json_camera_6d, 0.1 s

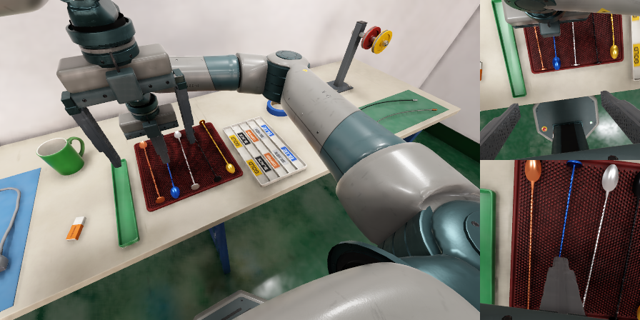R -229 -6 614, 0 66 75, 91 -31 27, 0. L -163 -25 382, 0 66 75, 89 -33 30, 128. Camera 516, 0 -66 -75
{"right": {"position": [-0.229, -0.006, 0.614], "rotation": [-0.410, -0.682, 0.605, 0.912, -0.306, 0.273], "gripper": 0.000}, "left": {"position": [-0.163, -0.025, 0.382], "rotation": [-0.448, -0.670, 0.592, 0.894, -0.334, 0.298], "gripper": 0.128}}

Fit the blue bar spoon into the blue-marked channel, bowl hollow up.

{"right": {"position": [-0.230, -0.005, 0.615], "rotation": [-0.410, -0.682, 0.605, 0.912, -0.306, 0.273], "gripper": 0.024}, "left": {"position": [-0.163, -0.025, 0.382], "rotation": [-0.448, -0.670, 0.591, 0.894, -0.335, 0.298], "gripper": 0.128}}
